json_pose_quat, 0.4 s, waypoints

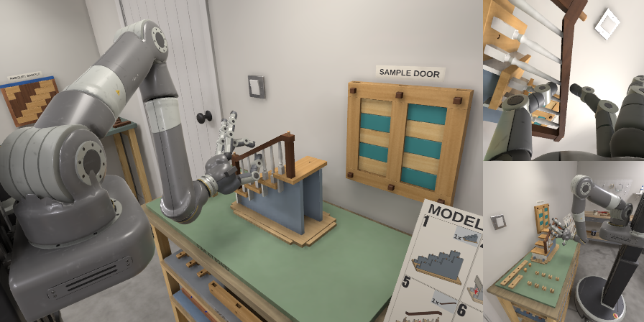R 546 221 272, 96 25 15, -25 45 86, 23, tips 0 -24 176, 30 123 159, 0 22 178, -30 124 157. Base. Camera 93 -557 647, 43 81 -41, 86 -50 -11
{"arm": {"position": [0.546, 0.221, 0.272], "rotation": [0.601, 0.251, 0.603, 0.460], "gripper": 0.023, "thumb": [0.000, -0.024, 0.176], "index": [0.030, 0.123, 0.159], "middle": [0.000, 0.022, 0.178], "ring": [-0.030, 0.124, 0.157]}, "base": [0.000, 0.000, 0.000]}

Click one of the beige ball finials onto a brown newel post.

{"arm": {"position": [0.523, 0.216, 0.272], "gripper": 0.024, "thumb": [0.000, -0.024, 0.175], "index": [0.030, 0.126, 0.156]}}
